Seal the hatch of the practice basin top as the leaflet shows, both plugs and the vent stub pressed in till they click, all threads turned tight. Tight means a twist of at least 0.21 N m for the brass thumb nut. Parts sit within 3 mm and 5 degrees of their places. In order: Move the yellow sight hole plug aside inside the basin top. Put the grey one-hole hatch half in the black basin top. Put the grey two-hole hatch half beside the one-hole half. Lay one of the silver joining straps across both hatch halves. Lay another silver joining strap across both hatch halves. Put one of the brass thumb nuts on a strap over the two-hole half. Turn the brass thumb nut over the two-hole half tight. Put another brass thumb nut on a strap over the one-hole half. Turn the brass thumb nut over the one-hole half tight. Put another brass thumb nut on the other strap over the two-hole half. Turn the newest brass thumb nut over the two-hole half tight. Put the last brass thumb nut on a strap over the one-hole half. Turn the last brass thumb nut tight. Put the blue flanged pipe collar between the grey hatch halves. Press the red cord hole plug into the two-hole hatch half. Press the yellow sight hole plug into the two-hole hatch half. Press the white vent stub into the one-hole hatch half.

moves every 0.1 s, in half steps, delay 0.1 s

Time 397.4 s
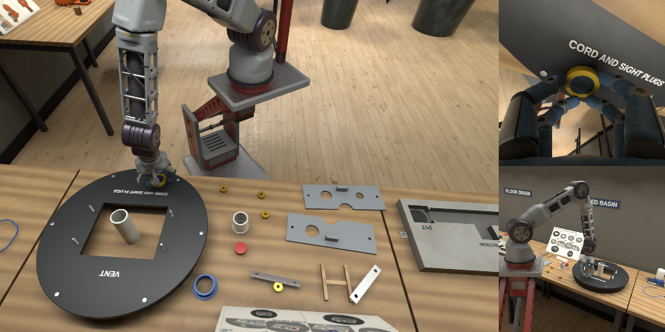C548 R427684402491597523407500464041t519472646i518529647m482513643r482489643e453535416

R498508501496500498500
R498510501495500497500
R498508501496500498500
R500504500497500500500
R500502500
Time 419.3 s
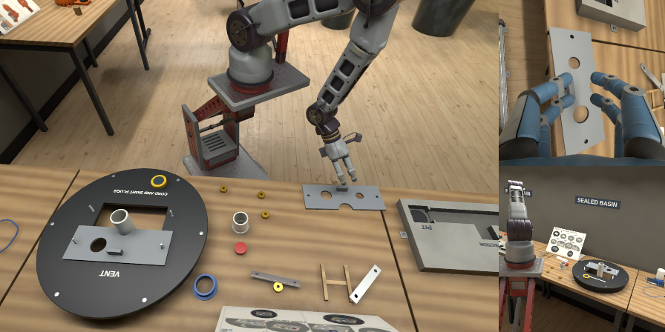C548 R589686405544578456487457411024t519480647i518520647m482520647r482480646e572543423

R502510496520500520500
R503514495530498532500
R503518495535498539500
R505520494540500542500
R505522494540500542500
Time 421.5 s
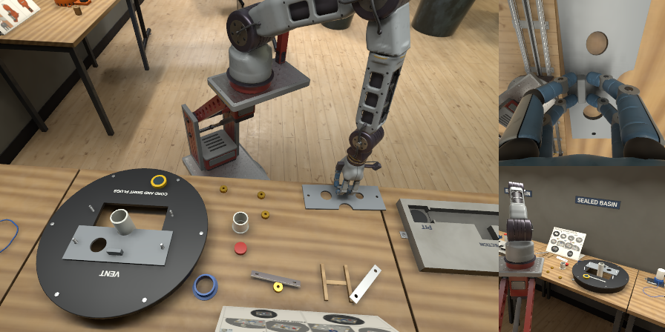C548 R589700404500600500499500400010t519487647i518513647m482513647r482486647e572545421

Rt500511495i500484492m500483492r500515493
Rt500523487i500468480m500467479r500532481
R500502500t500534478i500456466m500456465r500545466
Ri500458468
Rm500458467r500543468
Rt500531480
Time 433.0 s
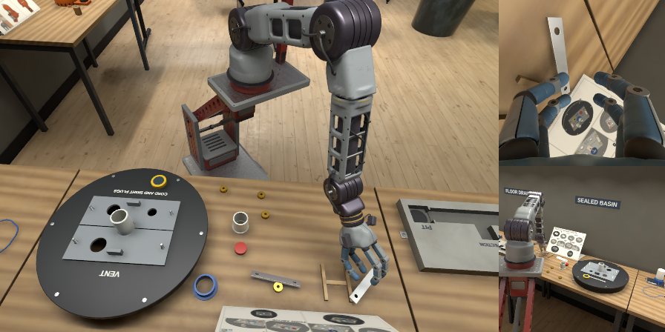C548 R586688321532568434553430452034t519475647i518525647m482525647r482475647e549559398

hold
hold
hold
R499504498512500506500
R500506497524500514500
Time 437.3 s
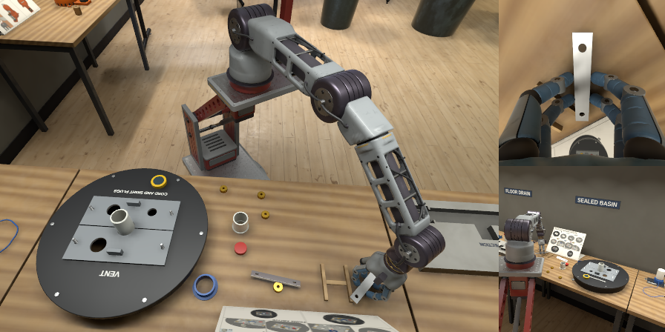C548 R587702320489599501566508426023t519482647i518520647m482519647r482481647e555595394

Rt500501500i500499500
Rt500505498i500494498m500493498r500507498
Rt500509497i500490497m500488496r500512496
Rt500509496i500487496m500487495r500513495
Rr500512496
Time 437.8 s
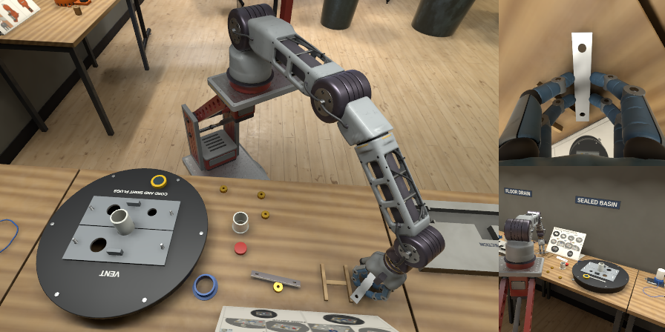C548 R587703321489599501566508426020t519484646i518519646m482518647r482483646e555595394

Ri500488497
Rt500507498r500511496
hold
hold
R497502502
R495498504
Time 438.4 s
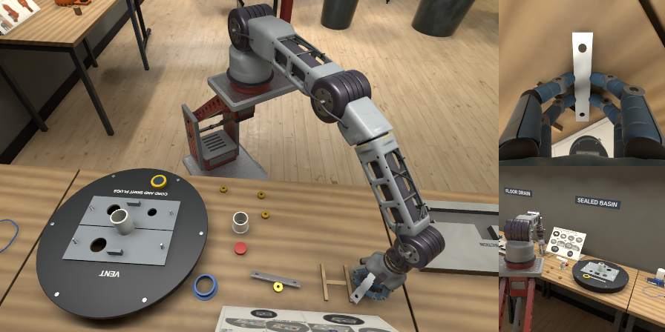C548 R587703321489599501566508426019t519484646i518519646m482518646r482483646e555595394

R491490505
R482480504500504500500
R461472505499512498500
R437470511499518498500
R411468516497524500500
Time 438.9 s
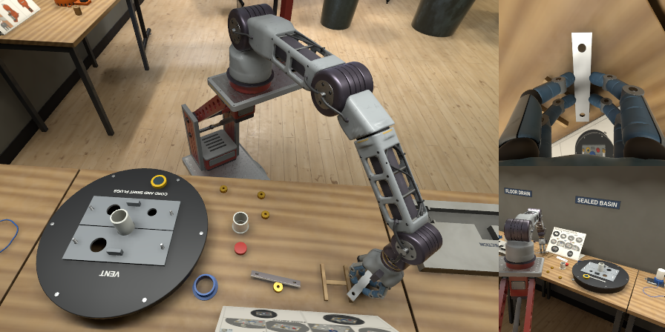C548 R581699322489599501562508422019t519483647i518519646m482518646r482483646e552583393

R395470518497530500500
R381470520499534498500
R378472519499536498500
R376470520499538498500
R378472522500538500500
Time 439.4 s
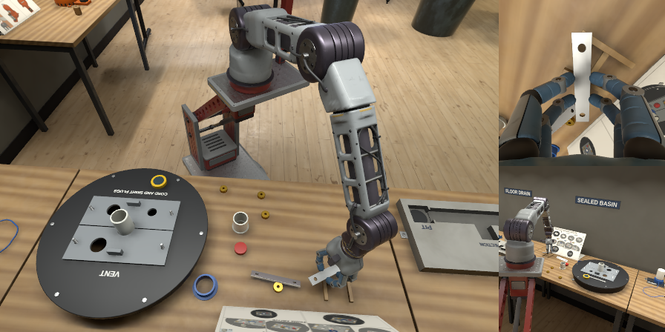C548 R554691327491600502539505408019t519483647i518519646m482518646r482483646e536561391

R378472522500538500500
R379472521499538498500
R379470521497538500500
R379472521497538500500
R379472521500540500500
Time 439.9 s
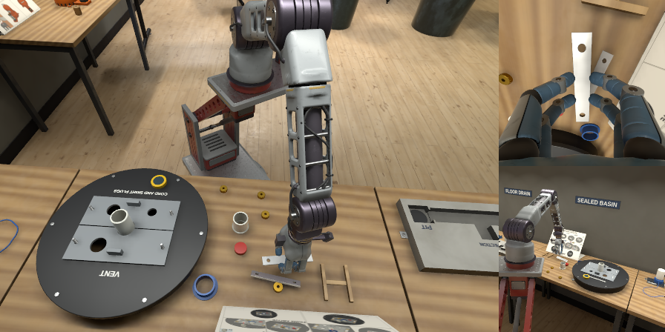C548 R523684333492600503506503400019t519483647i518519646m482518646r482483646e517548393

R376472520500540500500
R378472519497540500500
R379474521497542500500
R379472521499542498500
R379472521500542500500
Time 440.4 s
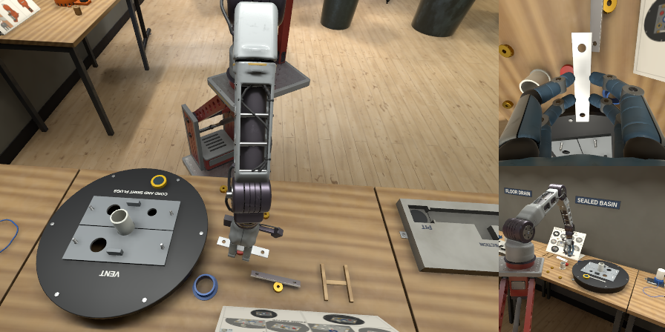C548 R492677339495600503470501405019t519483647i518519646m482518646r482483646e497539397

R378472522498542501500
R378474519498542501500
R378472519497542500500
R378472519497540500500
R379470521498540501500
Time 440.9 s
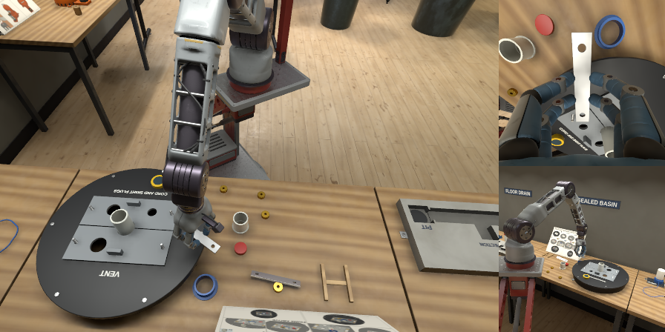C548 R460670345497600503437500422019t519483647i518519646m482518646r482483646e478535404

R379472521500542500500
R379474521499542498500
R376474520497540500500
R378472522498538501500
R379472521498538501500
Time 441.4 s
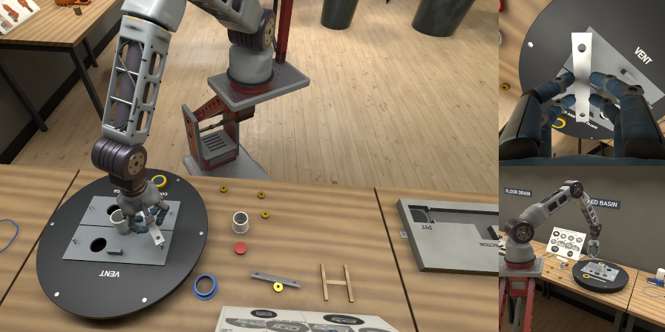C548 R429663351499600502414500450019t519483647i518519646m482518646r482483646e462535411

R381476520498538501500
R382486518497538500500
R388506519497536500500
R394528520498534501500
R403552515498532501500
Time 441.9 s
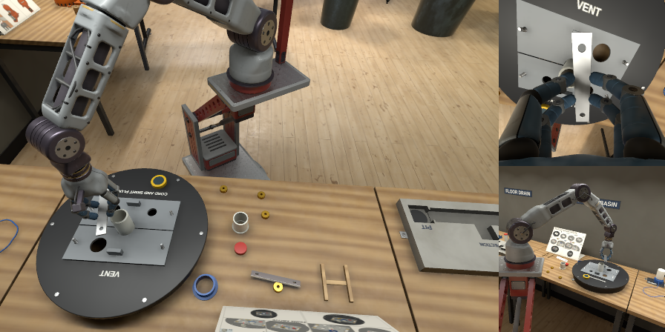C548 R400660357500600501402500481019t519483647i518519646m482518646r482483646e446542416

R411568513498530501500
R429572513498524501500
R446564509498518501500
R467550506498512501500
R482534504
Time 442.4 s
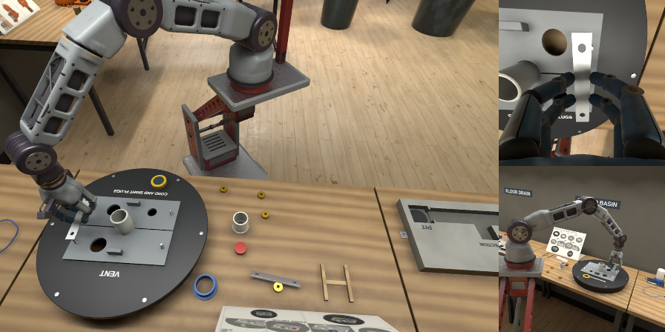C548 R381676360500600500400500503019t519483647i518519646m482518646r482483646e435559415

R494516502
R497506500
hold
hold
R502502499499502498500
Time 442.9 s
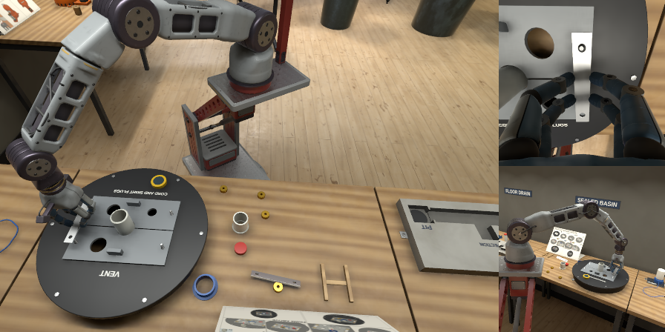C548 R379680361499600500400499504019t519483647i518519646m482518646r482483646e434561415

R503504500497502500500
R501508502497502500500
R501508502497502500500
R501512502
R501514502499500498500
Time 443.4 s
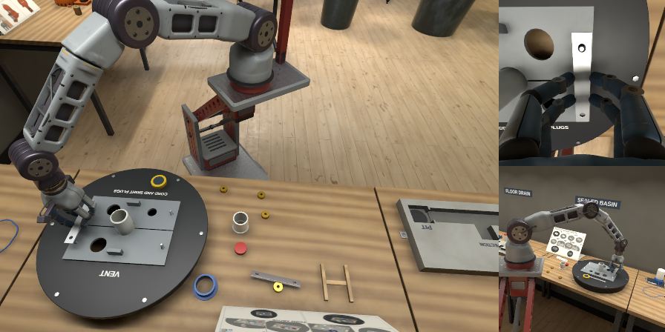C548 R380681361500600498400500506019t519483647i518519646m482518646r482483646e434561416

R500518500
R500518500
R500516500
R500514500
hold
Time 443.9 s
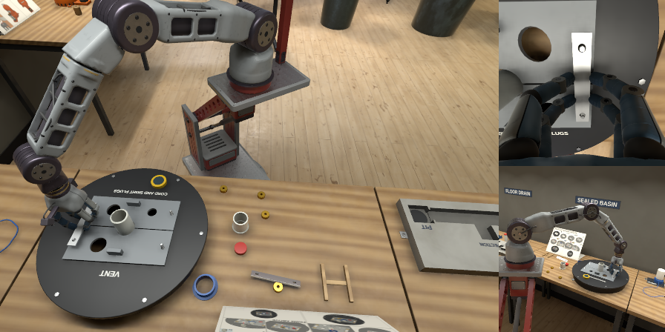C548 R380685361501600498400501505019t519483647i518519646m482518646r482483646e433564415

hold
R500500500
hold
Rt500506498i500491497m500492498r500508498
Rt500502499i500497499m500497499r500503499
Rt500499500i500501500m500501500r500499500
hold
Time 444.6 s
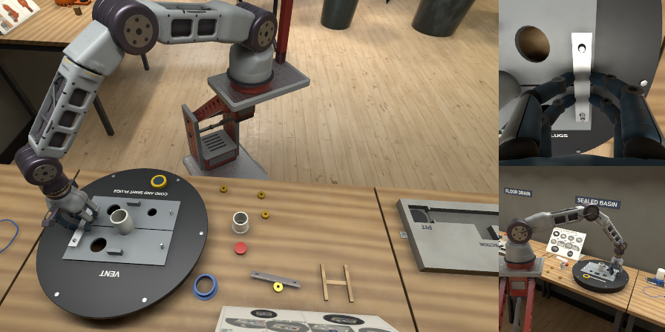C548 R380686361500600498400501505020t519482647i518519646m482518646r482482647e433565415

Rt500499500i500501500m500501500r500499500
Rt500499500i500501500r500499500
Rt500497500i500503500m500503500r500497500
Rt500495500i500504500m500504500r500494500
Ri500503500
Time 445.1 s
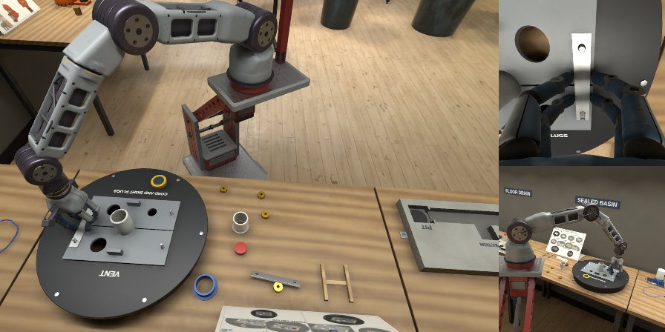C548 R380686361501600498400501505026t519480647i518522647m482521647r482480646e433565415

Rr500497500
hold
Rr500499500
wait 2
R500492500
R500482500
R500474500r500501500
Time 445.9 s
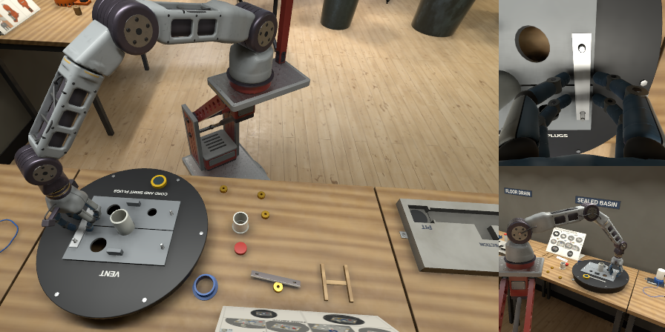C548 R380685361500600498400501505031t519476647i518524647m482524647r482476646e433563415

R500476500
R500476500
R500478500
R500486500
hold
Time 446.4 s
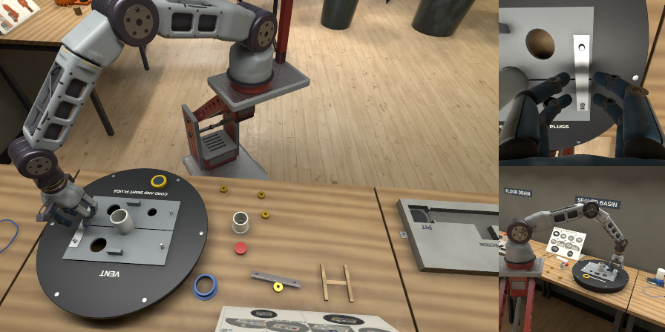C548 R380679361500600497400501505031t519476647i518524647m482524647r482476646e434560416

hold
Rr500499500
Rt500492502i500507502m500507502r500492502
Rt500477504i500523504m500523504r500476504
Rt500462502i500540502m500540502r500461502
Rt499459498i500542498m500542498r500458498
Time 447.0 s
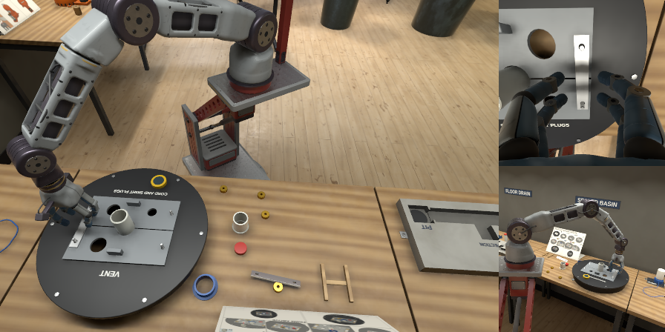C548 R380679361500600498400501505073t519455651i518544651m482544651r482456650e434560416

Ri500530496m500530496r500470496
Rt500485496
Rt500495498
hold
hold
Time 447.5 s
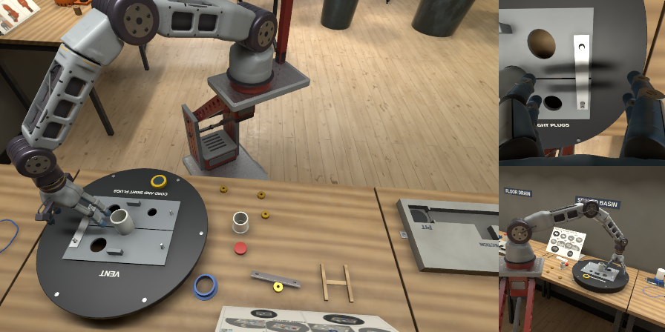C548 R380679361500600498400501505126t518426646i518573647m482573647r482426647e434560416

R500476500t500506500i500499499m500499499r500502500
R503452500t500511501i500495500m500495500r500505500
R504426499498500501500t500513500i500492500m500492500r500509500
R513418497497498502500t500510500i500490500m500490500r500510500
R533414494492492509500t500507500i500490500m500490500r500511500
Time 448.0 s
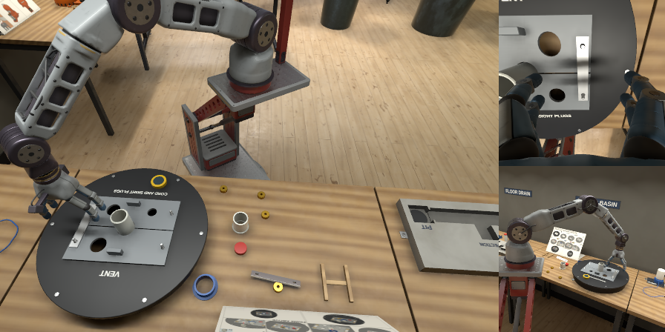C548 R381666361499600496400500505110t518439647i518565647m482565647r482435647e437550419

R557422488484486515500t500505500i500490500m500490500r500510500
R585440485477478523500i500489500m500489500r500511500
R604460480473474527500t500504500i500489500m500489500r500511500
R620480478471470531500t500505500i500489500m500489500r500511500
R621494476467470533500t500507500i500489497m500489497r500511496
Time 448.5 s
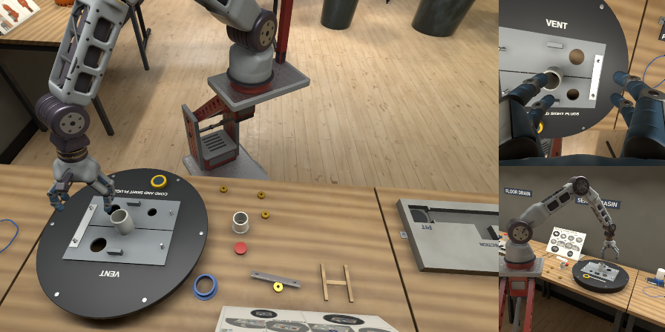C548 R402652355482595475403478488087t518446647i518549647m482549647r482451647e455526424

R624510477466468531500t500508500i500489492m500489492r500511491
R623520475464466528500t500508499i500489488m500489488r500511487
R624524474467466526500t500508495i500490486m500490486r500510487
R627526472472466522500t500508492i500490491m500490491r500510492
R623526472478466517500t500508489i500496495m500496495r500504496
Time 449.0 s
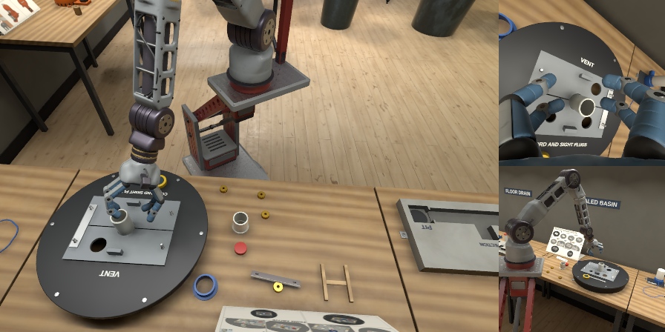C548 R433656347471578444419449472056t518459642i518532632m482531632r482469632e470521419

R620526472485466514500t500509488i500497499m500497499r500503499
R622524471493466511500t500510491i500497499m500497499r500502499
R620526472500468510500t500506499r500503499
R620524472502468509500t500499505i500493498m500493498r500507498
R620524472503466508500t500496502i500499500m500499500r500501500
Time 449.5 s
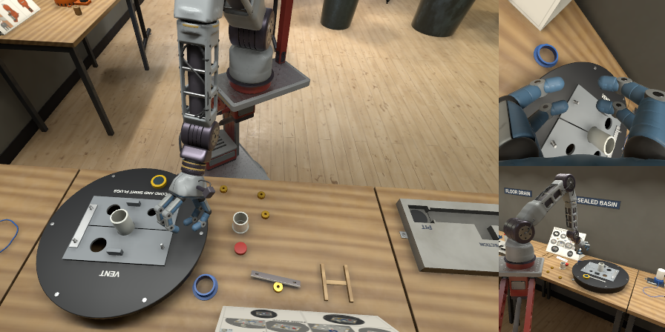C548 R464662339481572433435440453041t518470634i518527630m482526630r482474630e484526409

R620524472502466509500t500501497
R619524470502466509500t500504495
R621526469502468509500
R616526470501468507500t500502499
R607538475499470508500t500502500
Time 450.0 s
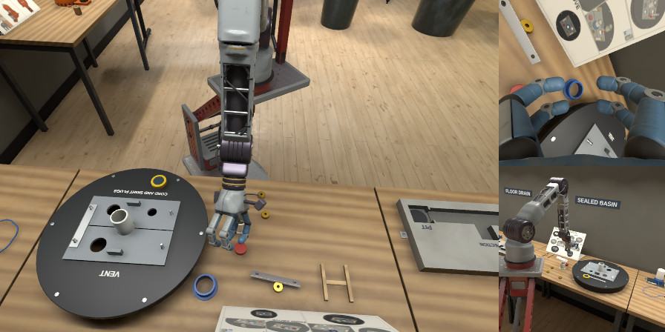C548 R495669331495572431456436436039t518472630i518526630m482526630r482474630e500532401

R592554479499472508500
R572572485499478508500
R551582488501482507500
R532578493501488507500
R521564494499490506500
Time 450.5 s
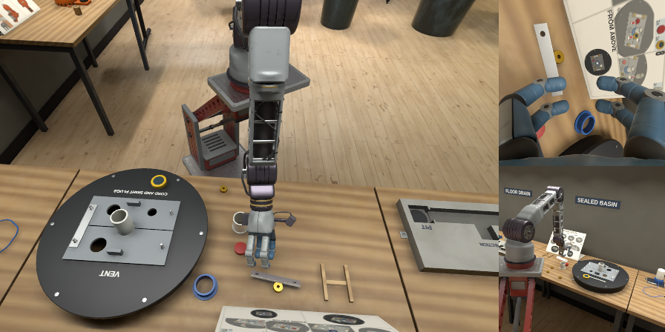C548 R512686327503572431474434430037t518473631i518526630m482526630r482473630e510548392

R509538498
hold
hold
hold
R500504497514500502500
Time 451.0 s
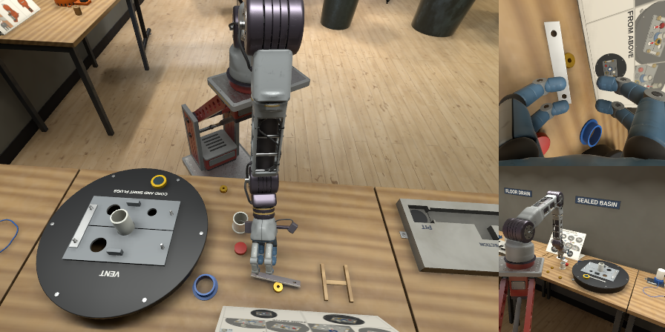C548 R514691326504572431476433429037t518473631i518526630m482526630r482473630e511553390

R500510497530500502500
R502516496542500502500
R502520496552500502500
R503522495558500503500
R501520494559502504500
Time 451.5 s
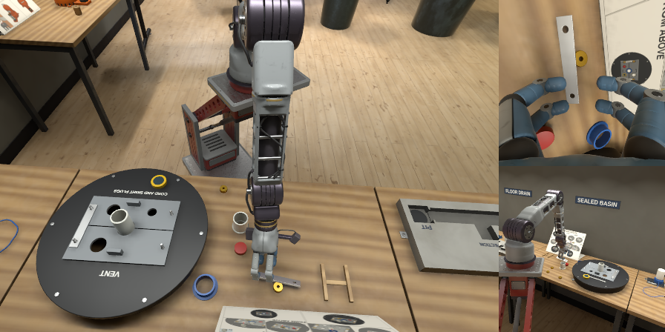C548 R514696326502592461477463410037t518473631i518527630m482526630r482473630e511552390

R502524496556500504500
R502524496551500503500
R502530499538500503500
R500530500524500502500
R501530502511500501500
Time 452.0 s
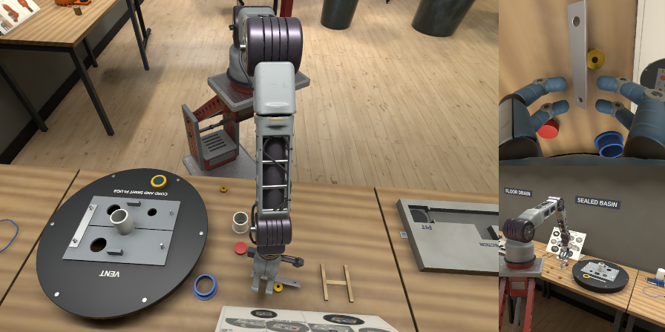C548 R514703326500600498477499403037t518473631i518527630m482526630r482473630e511565386

R501526502t500502500i500498500m500498500r500501500
R501518502i500499500m500499500
R500510503t500502499i500496499m500496499r500503499
R501504504t500501500i500499500m500499500r500501500
R502500509
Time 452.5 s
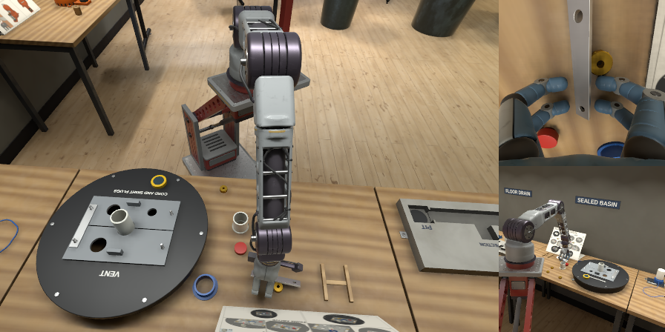C548 R514707327500600500477500403033t518475630i518524630m482524630r482475630e511568385

R504500512t500502499i500497499m500497499r500504499
R504500518t500501500i500499500m500499500r500501500
R503500520i500499500m500499500
R504500522t500503499i500495499m500495499r500504499
R504500522t500499500i500500501m500500501r500500501
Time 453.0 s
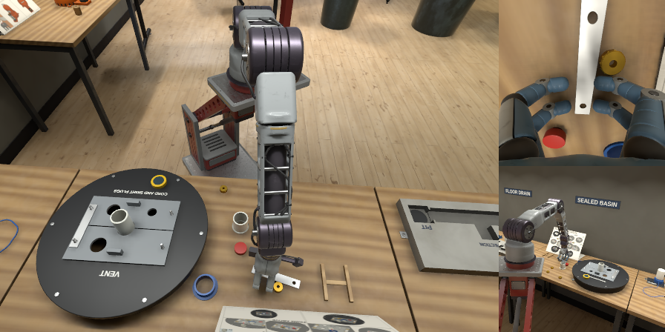C548 R516707331500600500477500403030t518477630i518523630m482522630r482477630e512566385

R504500522t500502499i500496499m500496499r500504499
R502498516t500500501i500502501m500502501r500499501
R503500510t500498501i500503501m500504501r500497501
Rt500496501i500506501m500506501r500494501
hold
